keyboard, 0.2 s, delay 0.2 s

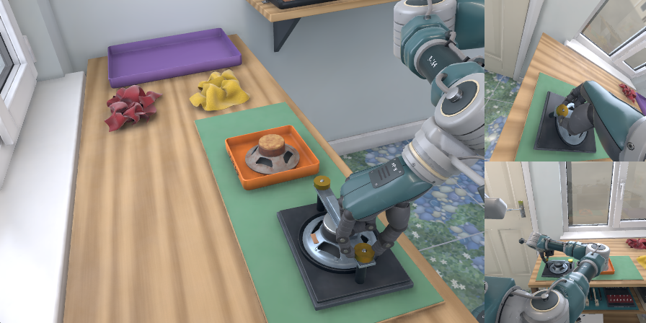R 135 432 367, -1 100 -1, -100 -1 5, 9, tips 13 32 123, 17 67 125, 6 45 63, -10 43 56, -22 42 51. Camera 521, -5 59 80, 100 8 0

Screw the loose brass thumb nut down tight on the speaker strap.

> d1 r14 z4 thumb 0 -3 0 index 0 2 0
